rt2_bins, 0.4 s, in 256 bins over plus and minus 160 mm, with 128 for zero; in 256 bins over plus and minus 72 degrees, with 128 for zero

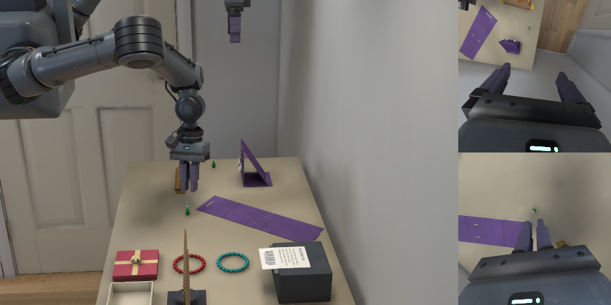R 423 -215 73, -4 -22 -97, -94 34 -3, 14. L 561 83 404, 0 0 -100, 0 100 0, 94. Base. Camera 453 -1582 798, 5 91 -42, 100 -6 -1

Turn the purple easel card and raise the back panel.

0 128 128 134 128 128 128 218 128 128 128 128 128 128 0 128 128 128
